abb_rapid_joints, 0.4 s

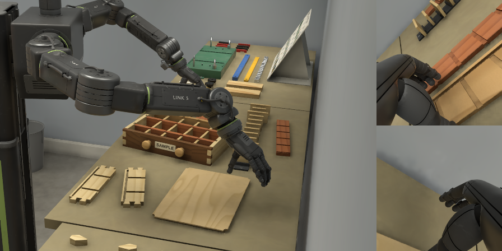R joints 90 63 -100 84 58 -60 64, 606 -435 92, 0 0 -100, 86 -52 0, 81, tips 13 -11 103, 18 89 104, 4 90 105, -11 90 102, -24 88 86. L joints 100 73 -122 112 61 -35 38, 504 311 38, 0 0 -100, -96 28 0, 72, tips 12 2 105, 17 -83 106, 3 -81 105, -10 -82 102, -23 -83 88. Torso joints 721. Base. Camera 368 -1660 720, 6 92 -38, 100 -5 4
T_ROB_R: MoveAbsJ [90.4,63.0,-100.0,84.0,57.7,-60.0,63.8], vmax, fine, tool0;
T_ROB_R: g_MoveTo 80.6;
T_ROB_R: Set_thumb [12.7,-10.5,102.8];
T_ROB_R: Set_index [18.1,89.2,104.2];
T_ROB_R: Set_middle [3.5,89.6,104.8];
T_ROB_R: Set_ring [-10.7,89.7,102.2];
T_ROB_R: Set_little [-23.7,88.0,85.7];
T_ROB_L: MoveAbsJ [100.0,73.2,-121.8,111.7,60.9,-35.4,37.6], vmax, fine, tool0;
T_ROB_L: g_MoveTo 71.6;
T_ROB_L: Set_thumb [12.4,2.2,104.6];
T_ROB_L: Set_index [17.4,-82.8,106.1];
T_ROB_L: Set_middle [3.4,-81.2,105.5];
T_ROB_L: Set_ring [-10.2,-82.4,101.8];
T_ROB_L: Set_little [-23.5,-83.1,88.2];
Set_torso [721.0];
Set_base [0.0,0.0,0.0];

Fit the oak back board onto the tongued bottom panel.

T_ROB_R: g_MoveTo 70.4;
T_ROB_R: Set_thumb [12.7,3.0,103.8];
T_ROB_R: Set_index [18.1,81.7,105.2];
T_ROB_R: Set_middle [3.6,80.6,104.8];
T_ROB_R: Set_ring [-10.7,81.7,102.2];
T_ROB_R: Set_little [-23.7,82.5,88.7];
T_ROB_L: MoveAbsJ [99.2,72.9,-121.9,111.2,59.9,-34.7,38.3], vmax, fine, tool0;
T_ROB_L: g_MoveTo 71.9;
T_ROB_L: Set_thumb [12.0,3.3,104.4];
T_ROB_L: Set_index [17.4,-81.2,105.1];
T_ROB_L: Set_middle [3.3,-81.4,105.5];
T_ROB_L: Set_ring [-10.2,-82.2,101.8];
T_ROB_L: Set_little [-23.9,-82.5,88.4];
Set_base [0.1,0.0,0.0];
